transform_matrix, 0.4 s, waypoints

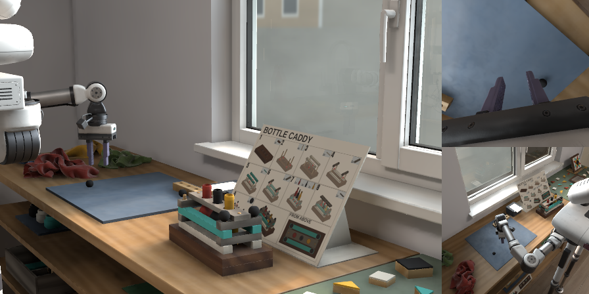R 576 258 113, 0 -1 -100, -73 68 0, 38. Base. Camera -252 -1673 538, 55 82 -18, 83 -56 0
matrix: -0.683 -0.730 -0.004 0.576 -0.730 0.683 -0.008 0.258 0.009 -0.002 -1.000 0.113; gripper: 0.038
base: 0.000 0.000 0.000

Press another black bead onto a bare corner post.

matrix: -0.606 -0.796 -0.003 0.582 -0.796 0.606 -0.002 0.343 0.004 0.001 -1.000 0.085
